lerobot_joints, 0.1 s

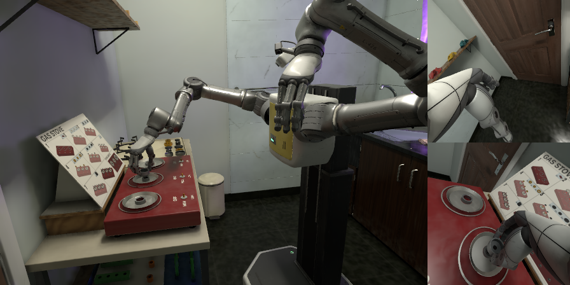R joints 98 49 -100 103 67 -42 59, 714 -50 124, 1 -2 -100, 86 52 0, 32, tips 14 24 134, 26 72 136, 7 72 135, -11 46 60. L joints 110 120 -62 117 -88 111 -120, 343 481 407, 0 0 -100, -71 -70 0, 104, tips 9 10 133, 25 -112 135, 6 -113 135, -11 -113 131. Torso joints 656. Base. Camera 643 1016 535, -21 -94 -28, -97 23 -4
{"right_j1.pos": 98.3, "right_j2.pos": 48.9, "right_j3.pos": -100.2, "right_j4.pos": 103.3, "right_j5.pos": 66.8, "right_j6.pos": -42.0, "right_j7.pos": 58.8, "right_grip.pos": 31, "right_thumb_x.pos": 14.2, "right_thumb_y.pos": 23.8, "right_thumb_z.pos": 133.8, "right_index_x.pos": 26.1, "right_index_y.pos": 72.5, "right_index_z.pos": 135.7, "right_middle_x.pos": 6.7, "right_middle_y.pos": 72.3, "right_middle_z.pos": 134.9, "right_ring_x.pos": -10.8, "right_ring_y.pos": 46.2, "right_ring_z.pos": 60.0, "left_j1.pos": 110.1, "left_j2.pos": 120.0, "left_j3.pos": -62.4, "left_j4.pos": 117.0, "left_j5.pos": -88.4, "left_j6.pos": 111.1, "left_j7.pos": -120.3, "left_grip.pos": 100, "left_thumb_x.pos": 8.8, "left_thumb_y.pos": 9.9, "left_thumb_z.pos": 133.1, "left_index_x.pos": 24.9, "left_index_y.pos": -112.5, "left_index_z.pos": 134.8, "left_middle_x.pos": 6.5, "left_middle_y.pos": -112.6, "left_middle_z.pos": 135.3, "left_ring_x.pos": -11.4, "left_ring_y.pos": -113.2, "left_ring_z.pos": 131.3, "t1.pos": 656.2, "forward.pos": 0.0, "left.pos": 0.0, "turn_left.pos": 0.0}

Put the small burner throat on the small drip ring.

{"right_j1.pos": 99.4, "right_j2.pos": 47.0, "right_j3.pos": -102.0, "right_j4.pos": 105.2, "right_j5.pos": 59.5, "right_j6.pos": -47.5, "right_j7.pos": 62.8, "right_grip.pos": 17, "right_thumb_x.pos": 15.2, "right_thumb_y.pos": 37.9, "right_thumb_z.pos": 130.9, "right_index_x.pos": 24.7, "right_index_y.pos": 64.2, "right_index_z.pos": 133.1, "right_middle_x.pos": 6.6, "right_middle_y.pos": 67.5, "right_middle_z.pos": 133.2, "right_ring_x.pos": -10.8, "right_ring_y.pos": 46.1, "right_ring_z.pos": 60.3, "left_j1.pos": 110.1, "left_j2.pos": 120.1, "left_j3.pos": -62.4, "left_j4.pos": 117.0, "left_j5.pos": -88.4, "left_j6.pos": 111.1, "left_j7.pos": -120.4, "left_grip.pos": 100, "left_thumb_x.pos": 8.8, "left_thumb_y.pos": 9.9, "left_thumb_z.pos": 133.1, "left_index_x.pos": 24.9, "left_index_y.pos": -112.5, "left_index_z.pos": 134.8, "left_middle_x.pos": 6.5, "left_middle_y.pos": -112.6, "left_middle_z.pos": 135.3, "left_ring_x.pos": -11.4, "left_ring_y.pos": -113.2, "left_ring_z.pos": 131.3, "t1.pos": 656.2, "forward.pos": -0.1, "left.pos": -0.2, "turn_left.pos": 0.0}
